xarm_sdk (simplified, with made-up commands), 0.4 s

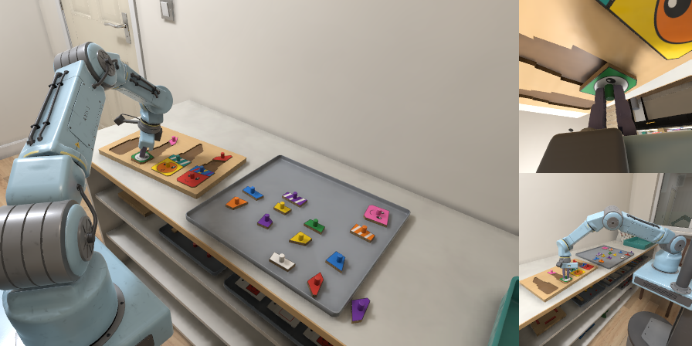R 500 484 45, -24 24 -94, -58 -81 -6, 11. Base. Camera -11 -458 637, 64 54 -55, 66 -75 4
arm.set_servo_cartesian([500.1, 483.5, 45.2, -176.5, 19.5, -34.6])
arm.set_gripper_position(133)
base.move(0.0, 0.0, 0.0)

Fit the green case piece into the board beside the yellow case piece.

arm.set_servo_cartesian([498.1, 484.6, 39.2, -180.2, 16.3, -35.7])
arm.set_gripper_position(3)
